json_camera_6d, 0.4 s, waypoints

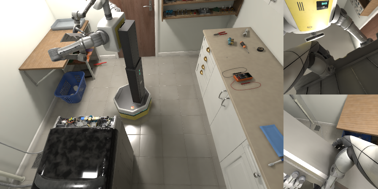R -677 -625 1674, 53 83 14, -79 43 43, 104, tips 7 -21 128, 25 118 131, 7 116 131, -11 117 128. L -636 -622 1598, -42 -90 -10, -82 33 47, 3, tips 17 -42 133, 25 -62 136, 7 -61 137, -11 -47 60. Base. Camera 2017, -9 -63 -78
{"right": {"position": [-0.677, -0.625, 1.674], "rotation": [-0.300, 0.339, -0.892, -0.791, 0.434, 0.431], "gripper": 0.104, "thumb": [0.007, -0.021, 0.128], "index": [0.025, 0.118, 0.131], "middle": [0.007, 0.116, 0.131], "ring": [-0.011, 0.117, 0.128]}, "left": {"position": [-0.636, -0.622, 1.598], "rotation": [0.390, -0.275, 0.879, -0.820, 0.330, 0.467], "gripper": 0.003, "thumb": [0.017, -0.042, 0.133], "index": [0.025, -0.062, 0.136], "middle": [0.007, -0.061, 0.137], "ring": [-0.011, -0.047, 0.060]}, "base": [0.000, 0.000, 0.000]}

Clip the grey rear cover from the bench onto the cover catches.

{"right": {"position": [-0.677, -0.626, 1.673], "rotation": [-0.294, 0.337, -0.894, -0.793, 0.437, 0.425], "gripper": 0.104, "thumb": [-0.001, 0.017, 0.133], "index": [0.025, 0.089, 0.136], "middle": [0.007, 0.102, 0.134], "ring": [-0.011, 0.110, 0.131]}, "left": {"position": [-0.637, -0.621, 1.599], "rotation": [0.389, -0.267, 0.882, -0.822, 0.333, 0.463], "gripper": 0.038, "thumb": [0.014, -0.024, 0.134], "index": [0.025, -0.080, 0.134], "middle": [0.007, -0.079, 0.135], "ring": [-0.011, -0.044, 0.070]}, "base": [0.000, 0.000, 0.000]}
